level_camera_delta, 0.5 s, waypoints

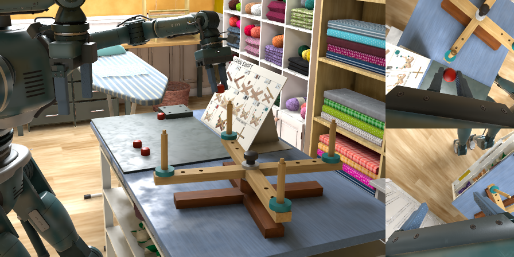R -231 274 968, 0 100 0, 17 0 99, 110. L 83 390 1520, 19 94 -29, -82 -1 -57, 29. Base. Camera 634, 0 33 95, 100 0 0

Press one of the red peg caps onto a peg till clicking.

R500500500 L512506480500498499471 B500500500
